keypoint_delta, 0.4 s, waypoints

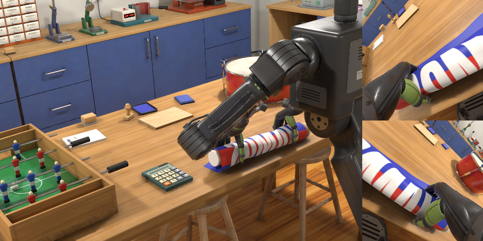R 342 820 1739, 5 100 -9, -61 10 79, 58, tips 15 10 125, 21 83 125, 4 83 125, -13 84 122, -27 85 110. L 135 819 1593, 11 98 -16, 60 -19 -78, 42, tips 15 -13 124, 21 -71 126, 4 -70 125, -12 -76 121, -27 -78 109. Base. Camera 851, -2 39 92, 100 6 0

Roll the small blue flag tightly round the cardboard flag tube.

R492502509502492496526501466t500500499i500496500m500495500r500490500l500491500 L500500500497501504502499497t501497500i500502500m500500500r500500500l499501500 B500500500
